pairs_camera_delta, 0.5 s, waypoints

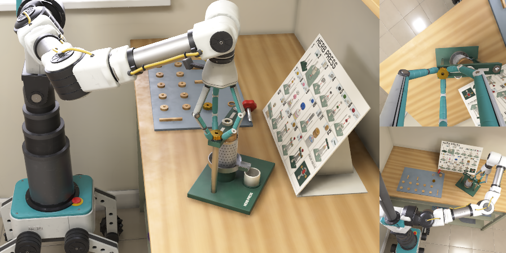R 65 16 1482, -2 83 55, 83 -29 47, 26, tips 0 -19 199, 18 8 199, -15 10 199. Base. Camera 1025, 2 -83 -55

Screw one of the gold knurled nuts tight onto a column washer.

position x=+0 y=+0 z=+0 rotation rx=+0.1 ry=-1.0 rz=-0.8 grip=+7 thumb thumb_x=+0 thumb_y=-4 thumb_z=+0 index index_x=+3 index_y=+3 index_z=+1 middle middle_x=-4 middle_y=+2 middle_z=+1 | base forward=+0 left=+0 turn_left=+0.0
